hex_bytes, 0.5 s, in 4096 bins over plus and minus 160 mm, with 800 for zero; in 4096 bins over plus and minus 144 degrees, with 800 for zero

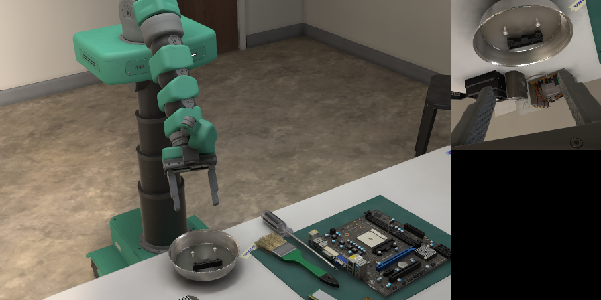R -88 717 1135, 15 71 -69, 98 1 21, 70. Camera 846, -2 46 89, 100 4 0

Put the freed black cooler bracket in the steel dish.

8457FF7088028117FF5D9
